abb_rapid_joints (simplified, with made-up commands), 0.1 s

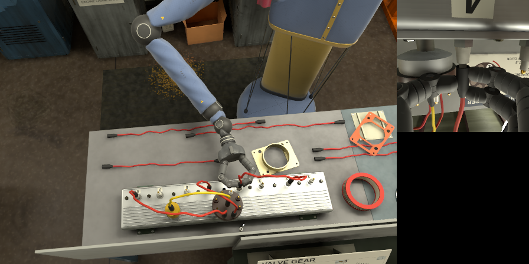R joints 63 47 -111 107 45 -18 -27, 855 -78 129, 83 55 -1, -55 83 5, 9, tips 0 -17 157, 15 15 159, -15 14 159. Torso joints 768. Base. Camera 1197 -87 1350, -38 -17 -91, -35 94 -3
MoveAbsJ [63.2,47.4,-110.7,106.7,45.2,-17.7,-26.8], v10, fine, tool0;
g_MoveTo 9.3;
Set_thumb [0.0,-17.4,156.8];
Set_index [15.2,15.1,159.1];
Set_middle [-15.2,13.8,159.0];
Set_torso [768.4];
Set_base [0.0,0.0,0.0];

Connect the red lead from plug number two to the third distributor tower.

MoveAbsJ [63.1,47.3,-110.7,106.5,45.3,-17.6,-26.9], v20, fine, tool0;
g_MoveTo 19.4;
Set_thumb [0.0,-22.9,158.8];
Set_index [15.2,21.8,160.1];
Set_middle [-15.2,21.5,160.0];
